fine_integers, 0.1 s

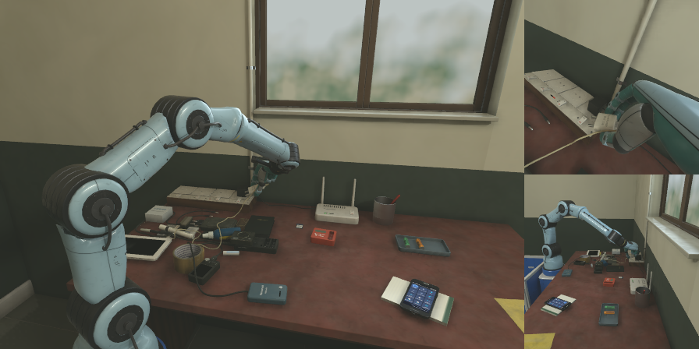R 936 -138 102, 11 38 -92, 92 30 23, 32, tips 18 30 148, 28 79 149, 7 80 149, -12 52 67, -26 50 61. Camera -200 -428 565, 92 22 -33, 23 -97 0
93641,-13798,10223,-16875,-24288,-5713,3167,1803,3036,14793,2831,7950,14904,728,8017,14946,-1231,5155,6671,-2626,4960,6053

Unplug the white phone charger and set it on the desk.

93692,-16013,8356,-17773,-21797,-5937,1680,2087,6069,13866,2637,6493,14499,660,6534,14370,-1255,5187,6657,-2551,4879,6133
